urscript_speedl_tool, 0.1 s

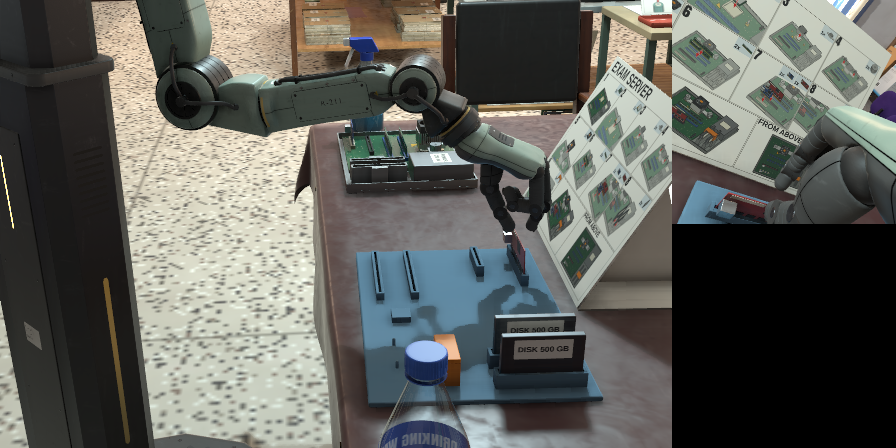R 264 537 1235, 14 99 1, 96 -13 -25, 4, tips 19 40 148, 21 73 151, 8 52 90, -13 49 79. Base. Camera 1398, -1 40 92, 100 2 0

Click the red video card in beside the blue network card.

speedl(in_tool([-0.004, 0.001, 0.000, 0.00, 0.00, 0.00]), a=5)
rq_move(246)
set_thumb([0.000, 0.000, 0.000])
set_index([0.000, 0.000, 0.000])
set_middle([0.000, 0.000, 0.000])
set_ring([0.000, 0.000, 0.000])
set_base([0.000, 0.000, 0.00])
